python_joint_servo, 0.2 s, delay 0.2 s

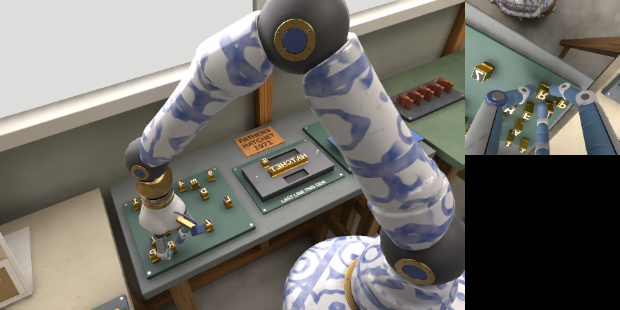R joints -5 31 17 111 -11 38 -37, 472 153 32, 2 5 -100, 41 91 5, 26, tips 0 -21 147, 18 10 147, -19 11 147. Torso joints 528. Base. Camera 89 346 665, 49 -53 -69, -78 -63 -6
arm.servo_j([-0.089, 0.539, 0.303, 1.938, -0.187, 0.663, -0.654])
arm.gripper.move(0.026)
arm.move_thumb(0.000, -0.021, 0.147)
arm.move_index(0.018, 0.010, 0.147)
arm.move_middle(-0.019, 0.011, 0.147)
torso.move(0.528)
base.move(0.000, 0.000, 0.000)

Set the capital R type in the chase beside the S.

arm.servo_j([-0.092, 0.547, 0.299, 1.941, -0.191, 0.650, -0.652])
arm.gripper.move(0.024)
arm.move_thumb(0.000, -0.018, 0.147)
arm.move_index(0.016, 0.009, 0.147)
arm.move_middle(-0.016, 0.009, 0.147)
